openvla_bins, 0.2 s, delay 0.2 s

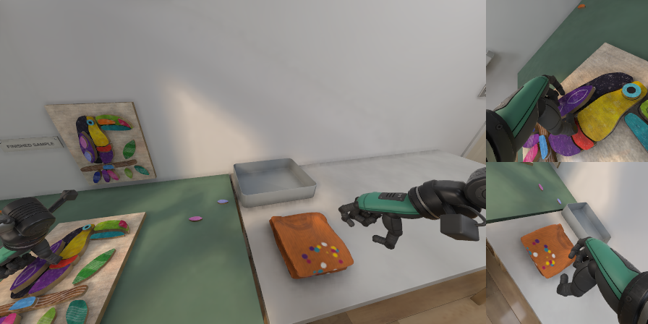R 285 172 389, 0 88 48, -61 -38 69, 23, tips 17 21 107, 16 73 107, 6 43 74, -10 41 66, -21 39 59. L -553 282 444, 1 88 47, 100 -3 4, 27, tips 17 -18 107, 16 -77 108, 7 -44 65, -10 -42 58, -22 -41 53. Base. Camera 1289, -1 -88 -48

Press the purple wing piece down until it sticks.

128 128 128 128 128 128 61 128 128 128 128 128 128 128 128 128 128 128 128 128 128 128 128 125 127 128 128 128 75 127 128 128 128 128 128 128 128 130 128 128 129 128 128 129 128 128 128
